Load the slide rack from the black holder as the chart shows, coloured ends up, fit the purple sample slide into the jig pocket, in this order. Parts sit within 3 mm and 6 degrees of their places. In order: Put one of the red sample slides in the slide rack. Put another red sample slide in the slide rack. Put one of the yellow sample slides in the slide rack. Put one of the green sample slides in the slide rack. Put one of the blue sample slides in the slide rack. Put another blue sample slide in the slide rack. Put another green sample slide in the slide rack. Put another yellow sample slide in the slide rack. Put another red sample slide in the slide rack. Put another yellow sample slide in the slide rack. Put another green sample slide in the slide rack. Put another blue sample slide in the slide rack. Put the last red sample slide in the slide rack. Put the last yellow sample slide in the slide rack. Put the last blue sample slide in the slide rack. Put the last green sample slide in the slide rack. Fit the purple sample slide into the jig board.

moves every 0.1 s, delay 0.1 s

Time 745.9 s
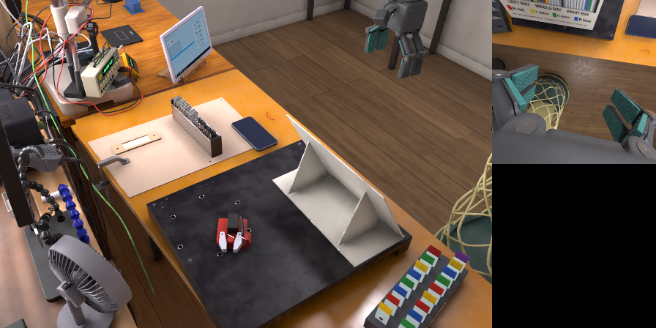C543 R577631471500600500462500592112e644490527

hold
R503500495
R507500487
R511500478
R514500472
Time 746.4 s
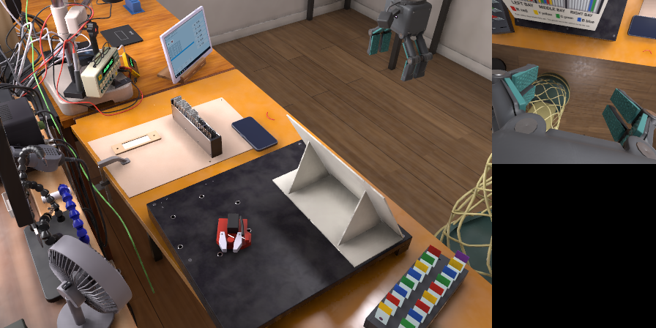C543 R579631467500600500462500592112e645490525

R516499469
R516499467
R515500467
R515501468
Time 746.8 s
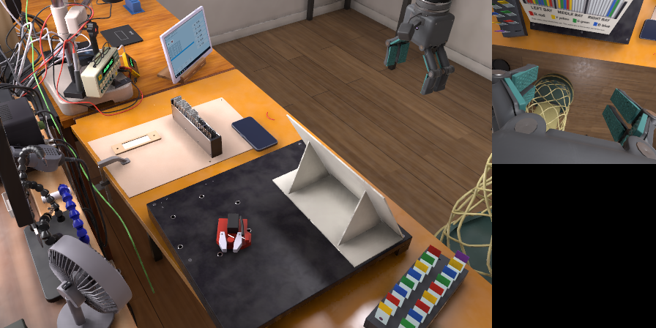C543 R586631454500600500462500592112e648490516

R514500472
R511500478
R508500486
R503500494
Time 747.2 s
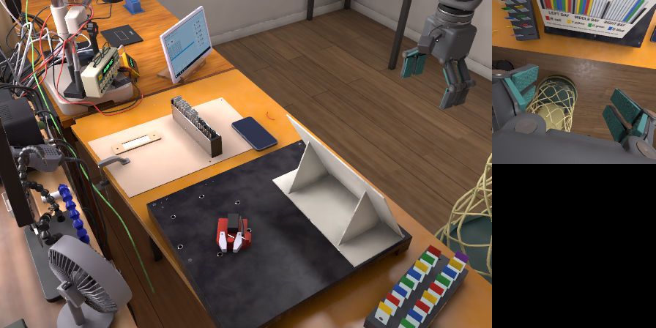C543 R591631442500600500462500592112e650490507

hold
hold
hold
B504500503
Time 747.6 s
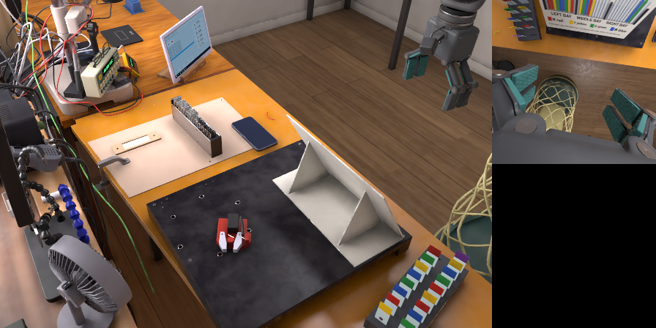C543 R591631442500600500462500592112e650490506

B515500512
B529501524
R497503497 B542501534
B551502541
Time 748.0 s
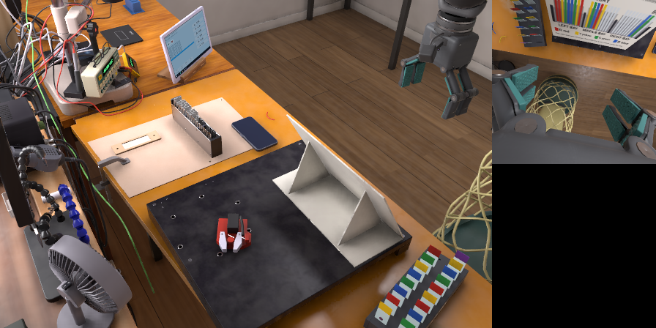C543 R586631431500600499457500590112e643490500

B557502547
B559502547
B557502545
R500500499 B550502540
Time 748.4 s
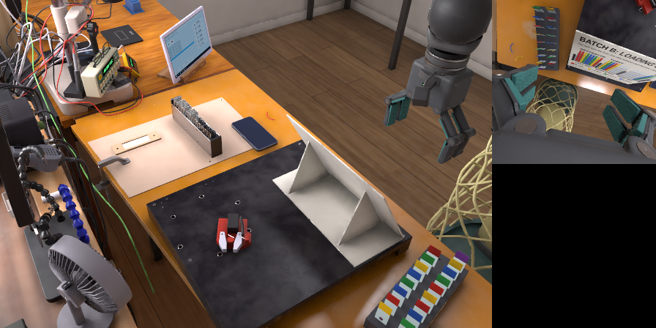C543 R573631400500600500445500584112e621490477

B539501531
B526501520
B512500510
R501498503
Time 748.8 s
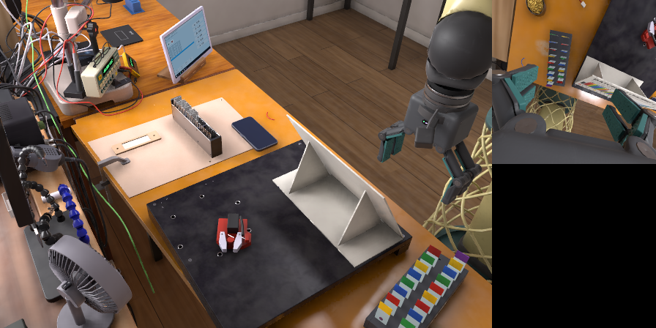C543 R567631380500600500438500579112e607490459

hold
hold
hold
hold
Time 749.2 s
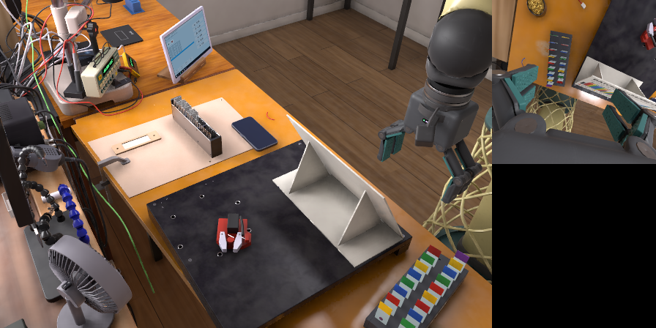C543 R567631381500600500438500579112e606490458

hold
hold
Re487502508
Re474505516
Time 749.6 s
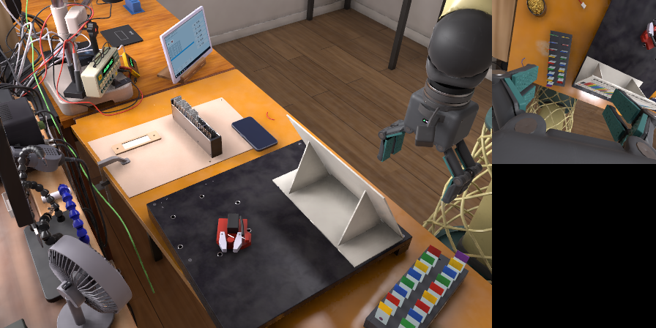C543 R567631381500600500438500579112e606490458

Re469507519
Re469508519
Re468510519
Re467512518
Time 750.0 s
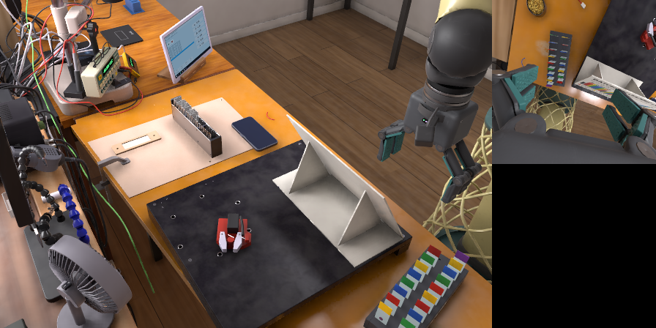C543 R567631381500600500438500579112e594493466

Re467513518
Re467515518
Re467517518
Re466519517
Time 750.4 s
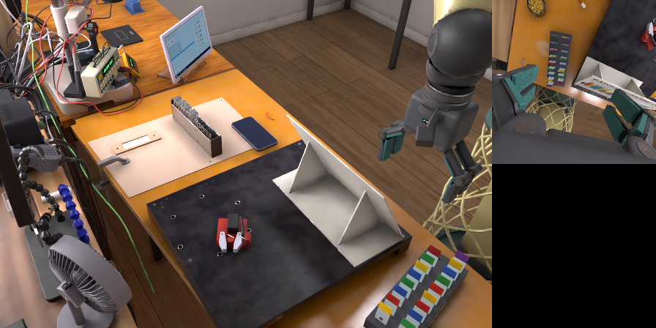C543 R567631381500600500438500579112e580498474

Re466521516
Re466523516
R501501500500501500460e469523514
R502504499500503500460
